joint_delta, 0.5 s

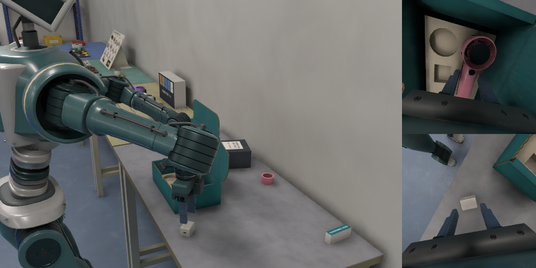R joints 74 59 -106 121 -113 70 -61, 340 -238 65, 0 0 -100, 79 61 -1, 51. L joints 68 10 -94 78 62 -72 -28, 480 -18 46, 15 -5 -99, 97 -18 16, 43. Torso joints 465. Base. Camera -158 -1112 706, 49 79 -36, 85 -53 -1

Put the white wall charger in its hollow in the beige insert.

R458477487459463463504496 L501501501503501498501498 B500500500
